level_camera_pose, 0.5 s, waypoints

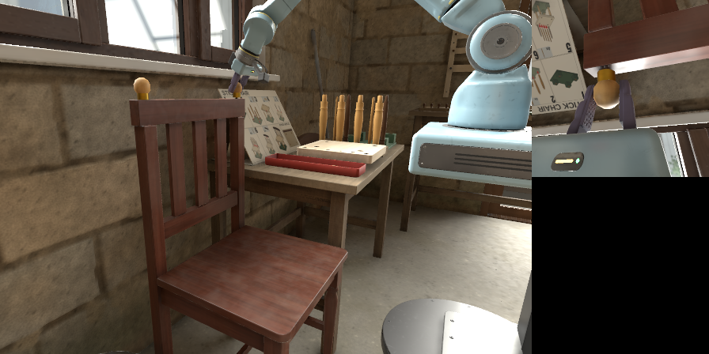R -100 -13 1007, -43 86 26, -50 1 -87, 32. Camera 892, 0 25 97, 100 -1 0
R475497502457586526450501413032

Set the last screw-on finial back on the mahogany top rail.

R473497504481586547407500463043
